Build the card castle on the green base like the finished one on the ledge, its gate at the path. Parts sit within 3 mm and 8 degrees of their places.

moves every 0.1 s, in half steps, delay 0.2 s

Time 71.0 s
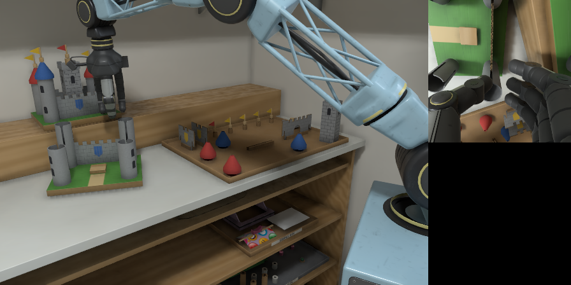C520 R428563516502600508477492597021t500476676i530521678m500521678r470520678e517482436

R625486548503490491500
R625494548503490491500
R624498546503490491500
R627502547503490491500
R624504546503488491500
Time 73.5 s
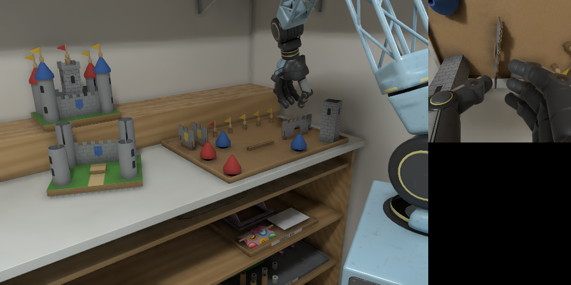C520 R575579571522594527439492579021t500476676i530521678m500521678r470520678e565458451

hold
hold
hold
R498512501
R497524499500502500500
R498536501
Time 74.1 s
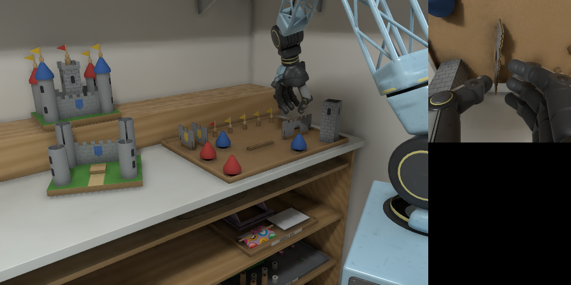C520 R575581571522594527439491579021t500476676i530521678m500521678r470520678e565459452

R498540501
R500542500
R499542498
R499534498
R500526500
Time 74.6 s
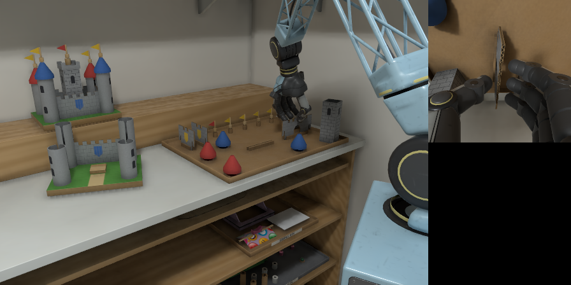C520 R574591571523594527440492579021t500476676i530521678m500521678r470520678e562462455

R500514500
hold
hold
hold
Rt500503500i500498500m500498500r500498500
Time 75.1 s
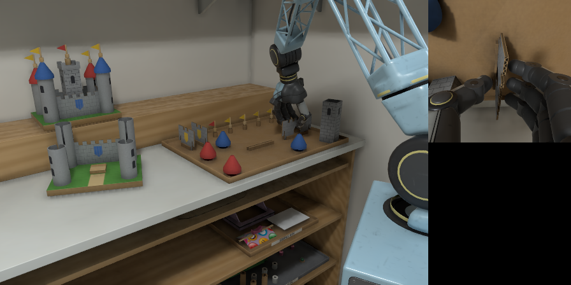C520 R574596571522594527440491579021t500476676i530521678m500521678r470520678e560464458

R500500500t500506500i500495500m500494500r500495500
Ri500495500r500495500
Rt500506500i500495500m500494500r500495500
Rt500506500i500495500m500494500r500495500
Rt500506500i500495500m500494500r500495500
Rt500506500i500495500m500494500r500495500
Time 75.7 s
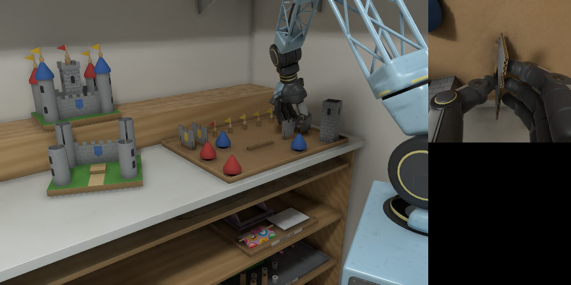C520 R574596571522594527440491579007t500484676i530515678m500514678r470514678e560464458

Rt500506500i500495500m500495500r500494500
Rt500502499i500498500m500498499r500499500
Rt500505497i500499499m500497498r500498499
Rt500508496i500498498m500496497r500497498
Rt500510496i500497498m500495498r500496498
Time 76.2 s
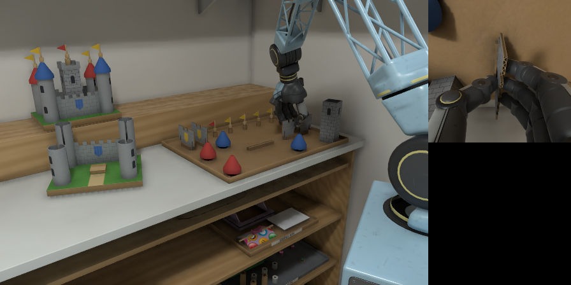C520 R574596571522594527440491579001t500487677i530511679m500511679r470511679e560464458

Rt500509496
hold
Rm500494498
hold
R500496500
R500486500
R500472500
R497460499
R492454494
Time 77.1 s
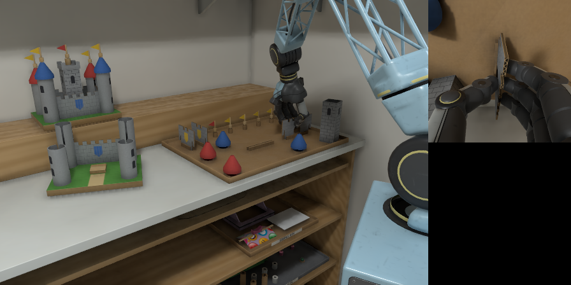C520 R574594571522594527440491579000t500488676i530511678m500510678r470511678e561463457

R474446483
R452438469
R426438454
R409444445
R398454438500494500500
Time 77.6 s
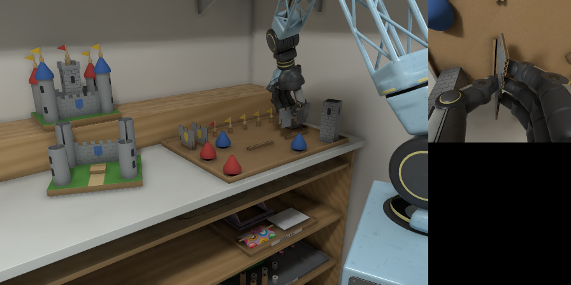C520 R567580567522594528440491579000t500488676i530511678m500510678r470511678e563457446

R395462435500484500500
R396466433498470501500
R394468433498458501500
R394470433500448500500
R394472431500442500500
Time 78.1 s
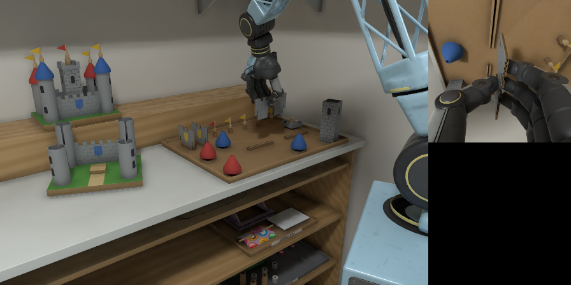C520 R541569550518594531428491569000t500488676i530511678m500510678r470511678e565451431

R394472433500438500500
R397472435498436501500
R397472435498432501500
R395472435498430501500
R395470435498428501500
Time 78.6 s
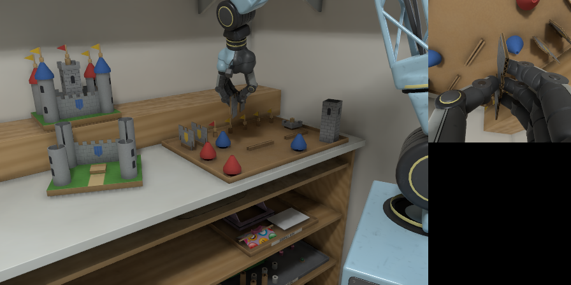C520 R513562533500593536403492522000t500488676i530511678m500510678r470511678e573447422

R394470438498426501500
R394470440499424503500
R394470440499424503500
R394468440499424503500
R394470438498424501500
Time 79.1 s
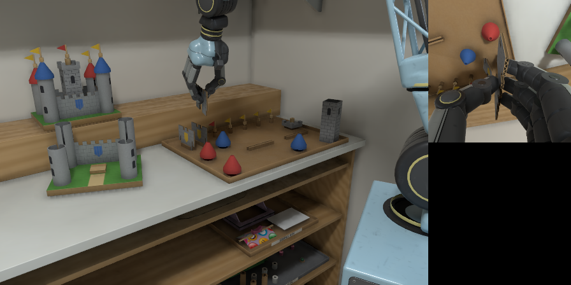C520 R485554516479594528410492458000t500488676i530511678m500510678r470511678e575446421

R392476440498426501500
R390480441499426503500
R390484439499428503500e451520531
R390488439499432503500
R385496438498436501500
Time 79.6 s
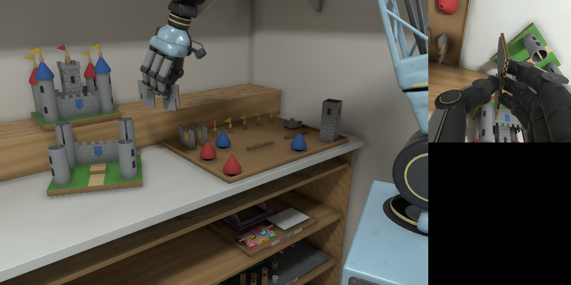C520 R460548501467594511449492414000t500488676i530511678m500510678r470511678e569448425

R389502441498440501500t500508497r500495498
R393514442499446503500
R402526445499454503500
R426542461499464503500
R452556476499472503500
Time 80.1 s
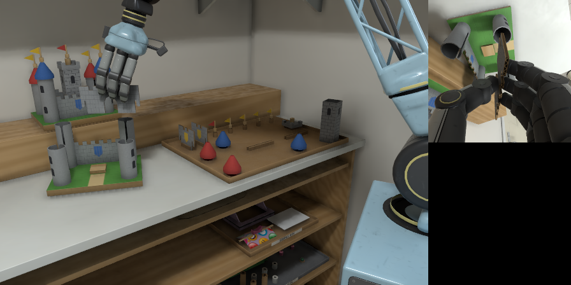C520 R431547485467594491503492400000t500488676i530511678m500510678r470510678e552457435

R479558488
R495550497501496502500
R502528499
hold
hold
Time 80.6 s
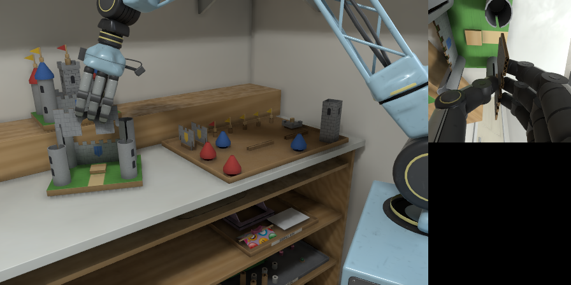C520 R420560478469594484524491403000t500488676i530511678m500510678r470510678e542465441

hold
hold
R501510502499500498500
R503520503501500496500
R501528504501500496500
R501528502501500496500
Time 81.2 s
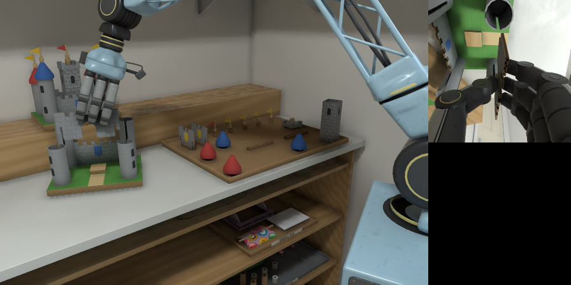C520 R420562478469594484524491403000t500488676i530511678m500510678r470510678e541465442

R501530502
R500532500
R502532499
R502536499
R500542500
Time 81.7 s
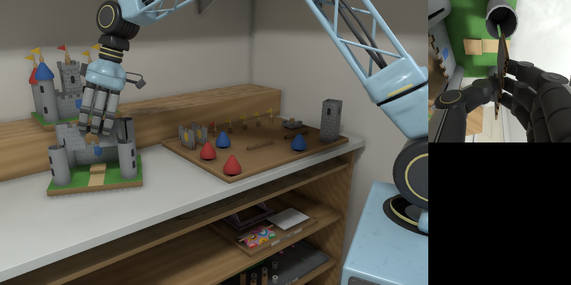C520 R420570479472595485523491403000t500488676i530511678m500510678r470510678e539468443

R500546500e486510502
R500540500
R500530500
R500516500
hold
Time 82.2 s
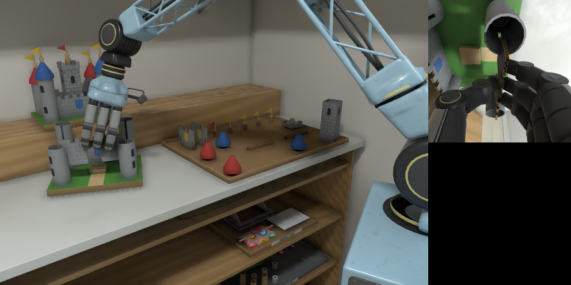C520 R420581479472595485524491403000t500488676i530511678m500510678r470510678e536470445

hold
hold
R500504500501498502500
R500508500
R498506501
